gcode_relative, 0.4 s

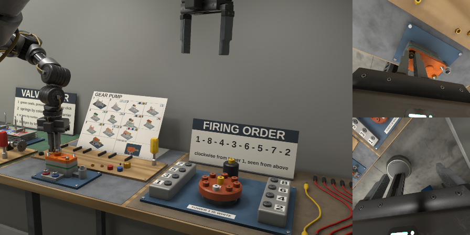R 499 -389 486, 0 0 -100, 0 -100 0, 110. L 381 309 88, 0 0 -100, 68 -73 0, 12. Camera 36 -891 484, 60 77 -22, 79 -61 3

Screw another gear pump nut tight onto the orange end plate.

T2 G91 G1 X0.4 Y-0.1 Z5.2 A0.0 B0.0 C0.4 S27.4
